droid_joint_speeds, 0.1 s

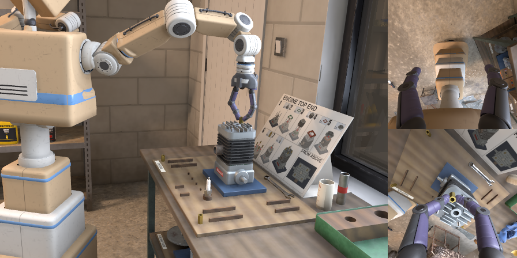R joints 26 125 -62 65 -75 42 162, 38 -745 235, 0 0 -100, -46 -89 0, 8, tips 0 -12 146, 0 12 146. L joints 117 -14 -91 91 -82 25 -73, 282 -30 212, 0 0 -100, 0 -100 0, 126, tips 0 75 146, 0 -74 147. Torso joints 493. Base. Camera -1214 -787 529, 95 15 -27, 17 -98 4

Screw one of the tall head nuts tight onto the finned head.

[-0.06, 0.12, -0.11, 0.15, 0.25, 0.12, -0.82, 0.95, 0.000, -0.046, 0.015, 0.000, 0.061, 0.020, 0.00, 0.00, 0.00, 0.01, 0.00, 0.00, 0.00, 0.00, 0.000, 0.000, 0.000, 0.000, 0.000, 0.000, 0.000, 0.000, 0.000, 0.00]
